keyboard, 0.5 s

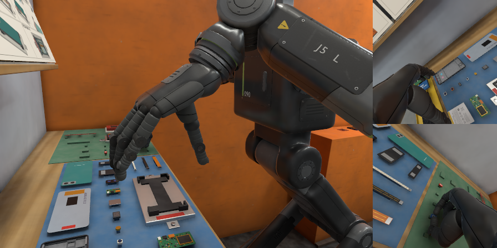R -175 306 869, -5 100 -1, -96 -5 -28, 0, tips 18 35 106, 19 55 108, 7 45 63, -10 43 56, -22 42 51. L -28 129 324, 0 100 0, 95 0 30, 96, tips 15 12 123, 21 -106 124, 4 -106 125, -13 -107 122, -28 -104 102. Base. Camera 316, 1 23 97, 100 -3 0

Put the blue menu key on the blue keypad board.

R> a22 r37 w41 i3 l1
